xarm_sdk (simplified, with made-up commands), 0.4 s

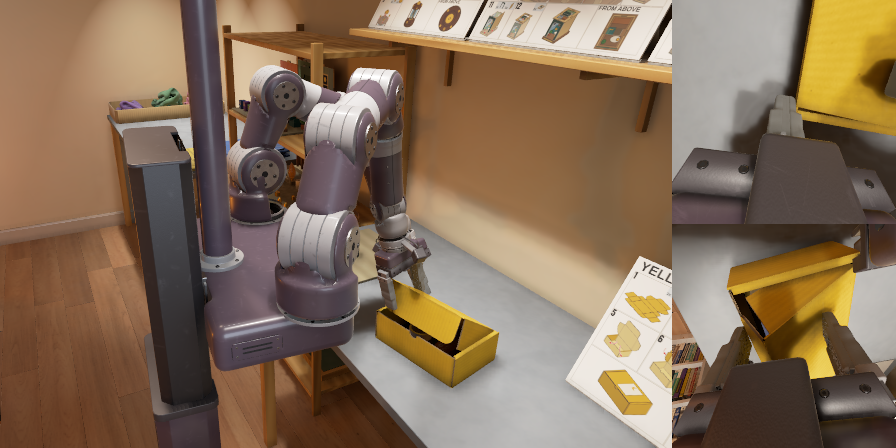R 359 51 125, 21 -8 -97, 93 31 18, 80. L 456 126 72, 28 -40 -87, -94 -31 -16, 0. Base. Camera -185 -860 756, 35 85 -40, 93 -37 2
right.set_servo_cartesian([358.8, 51.1, 124.8, 169.6, 8.1, 106.7])
right.set_gripper_position(727)
left.set_servo_cartesian([456.4, 126.2, 71.7, -169.6, -27.6, -76.8])
left.set_gripper_position(0)
base.move(0.0, 0.0, 0.0)

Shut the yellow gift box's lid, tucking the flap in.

right.set_servo_cartesian([369.4, 54.5, 114.7, 170.8, 7.8, 106.9])
right.set_gripper_position(723)
left.set_servo_cartesian([456.4, 126.2, 71.5, -169.6, -27.7, -76.8])
left.set_gripper_position(5)
base.move(0.1, 0.0, 0.0)
